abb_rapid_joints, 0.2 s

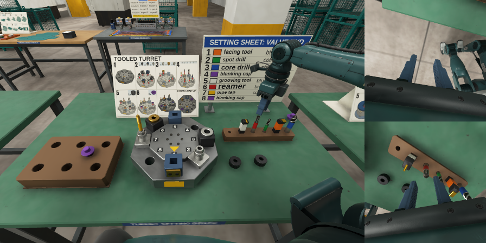R joints 110 75 -111 84 96 -88 -15, 446 -498 155, 0 1 -100, 40 -92 -1, 34. L joints 116 82 -102 119 -80 100 18, 353 367 215, 0 1 -100, -35 -94 0, 36. Torso joints 387. Base. Head -22 40. Camera 108 -32 505, 71 -28 -64, -37 -93 0
T_ROB_R: MoveAbsJ [109.9,74.7,-111.3,84.2,95.7,-88.4,-15.3], vmax, fine, tool0;
T_ROB_R: g_MoveTo 34.3;
T_ROB_L: MoveAbsJ [116.4,81.5,-102.4,119.3,-80.0,100.4,17.8], vmax, fine, tool0;
T_ROB_L: g_MoveTo 36.0;
Set_torso [387.4];
Set_base [0.0,0.0,0.0];
Set_head [-21.9,40.2];

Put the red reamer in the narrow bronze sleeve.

T_ROB_R: MoveAbsJ [107.1,74.1,-111.9,83.7,95.1,-85.4,-15.2], vmax, fine, tool0;
Set_base [-0.2,-0.1,0.0];
